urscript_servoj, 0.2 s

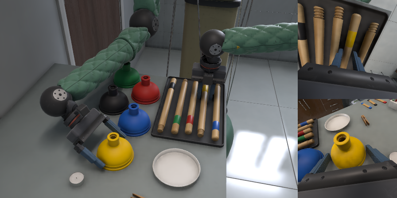R joints 29 -3 18 62 44 -93 86, 887 -169 24, 13 81 -58, 99 -16 -1, 110. L joints 43 36 -83 111 47 -83 78, 550 60 24, 0 0 -100, -5 100 0, 30. Torso joints 900. Camera 1382 83 632, -76 -22 -61, -27 96 0
servoj([0.5130, -0.0537, 0.3087, 1.0746, 0.7618, -1.6289, 1.5080]) # right
rq_move(0) # right
servoj([0.7574, 0.6247, -1.4560, 1.9328, 0.8215, -1.4568, 1.3671]) # left
rq_move(186) # left
set_torso([0.900])

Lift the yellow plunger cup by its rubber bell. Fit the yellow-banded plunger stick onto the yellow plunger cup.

servoj([0.5140, -0.0574, 0.3064, 1.0659, 0.7589, -1.6187, 1.5043]) # right
servoj([0.7524, 0.6236, -1.4573, 1.9250, 0.8162, -1.4494, 1.3637]) # left
